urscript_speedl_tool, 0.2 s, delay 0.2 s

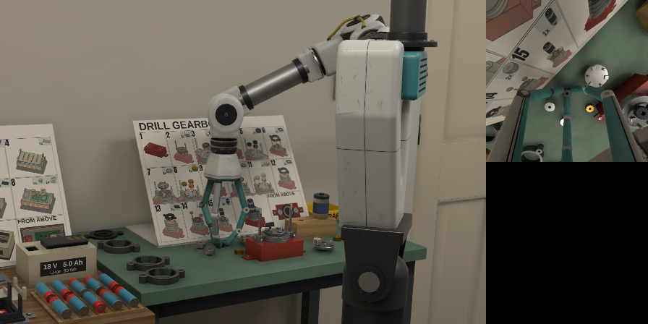R -33 487 1703, 0 100 0, 72 0 -69, 15, tips 0 -14 200, 12 7 200, -12 7 200. Base. Camera 500, 1 18 98, 100 -4 0

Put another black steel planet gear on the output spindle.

speedl(in_tool([0.011, 0.048, -0.171, -0.01, 0.00, 0.09]), a=5)
rq_move(255)
set_thumb([0.000, 0.000, 0.000])
set_index([-0.008, -0.002, -0.004])
set_middle([0.000, 0.000, 0.000])
set_base([0.000, 0.000, 0.00])
